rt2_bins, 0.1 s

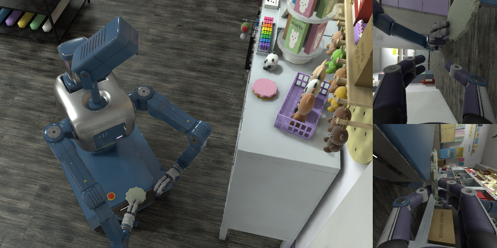R 355 2 320, -69 71 -15, -9 11 99, 6, tips 0 -11 144, 12 12 146, -12 12 146. L 382 120 373, 35 -92 -16, -11 12 -99, 38, tips 0 28 145, 12 -27 147, -12 -27 146. Camera 1256 -254 2216, -51 32 -80, 51 86 1

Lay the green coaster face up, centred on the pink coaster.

0 140 134 136 129 132 114 255 128 128 128 128 128 128 128 128 128 129 132 133 129 129 141 179 128 128 128 128 128 128 128 128 128
